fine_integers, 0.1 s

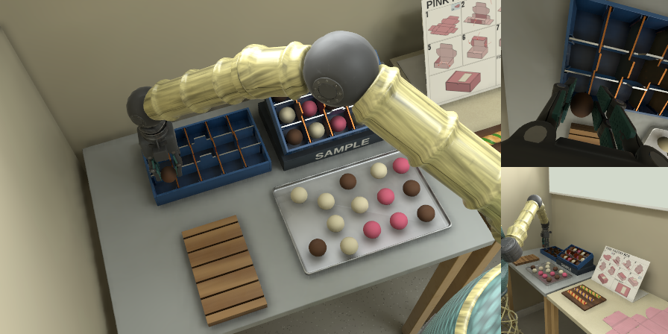R 891 45 961, -1 1 -100, -54 -84 0, 38. Base. Camera 180 387 2100, 41 -35 -84, -72 -69 -6
89099,4498,96144,-30082,8760,187,3836,0,0,0

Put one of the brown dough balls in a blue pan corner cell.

90719,5336,94910,-30012,8787,38,3800,20,0,1
